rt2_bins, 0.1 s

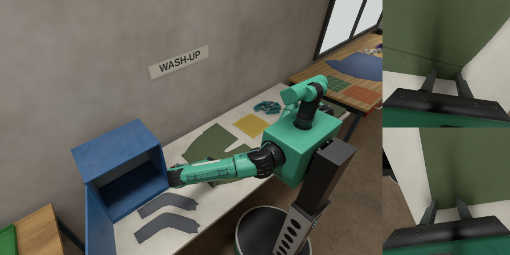R 291 -173 15, 0 1 -100, 100 0 0, 45. L 409 271 15, 0 0 -100, -100 0 0, 45. Base. Camera -308 831 1326, 64 -40 -65, -58 -81 -8

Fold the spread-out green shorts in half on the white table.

0 129 128 128 128 128 128 165 129 128 128 128 128 128 165 128 128 128
